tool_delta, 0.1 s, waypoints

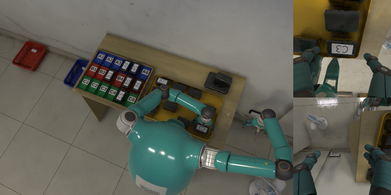R 556 1541 489, 1 100 0, -92 1 40, 111, tips 0 -65 145, 12 64 146, -12 64 146. L 265 1651 553, 0 100 -1, 92 -1 -38, 111, tips 0 65 146, 12 -63 147, -12 -63 147. Base. Camera 1753, -6 90 42, 100 6 0

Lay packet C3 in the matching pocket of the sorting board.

R500500500t500499500m500500500 L500500510500500499501t500499500i500500500m500500500 B500500500
